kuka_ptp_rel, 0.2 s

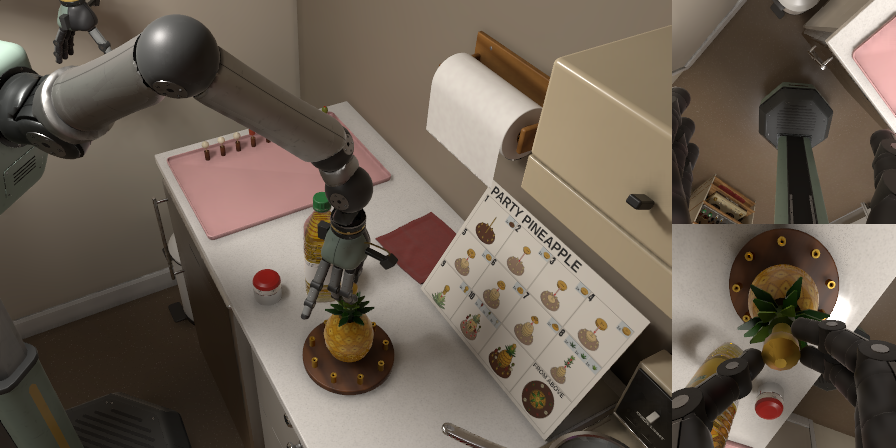R joints 21 131 -77 105 -33 26 -85, 147 -699 218, 1 0 -100, -98 20 -1, 25, tips 0 -24 145, 23 14 146, 0 19 147, -23 102 129. L joints 123 19 -125 92 -66 30 -110, 569 125 309, 0 0 -100, 0 -100 0, 126, tips 0 76 145, 23 -74 147, 0 -74 147, -23 -74 147. Torso joints 921. Base. Camera -616 -944 1113, 69 24 -68, 33 -94 0

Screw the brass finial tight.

R: PTP_REL {A1 4.12, A2 -0.85, A3 0.03, A4 -0.54, A5 -4.46, A6 -1.00, A7 21.15}
R: GRIP(25.5)
R: SET_index({index_x 0.0, index_y -2.8, index_z 0.0})
L: PTP_REL {A1 0.02, A2 0.08, A3 -0.01, A4 0.07, A5 0.01, A6 -0.03, A7 -0.01}
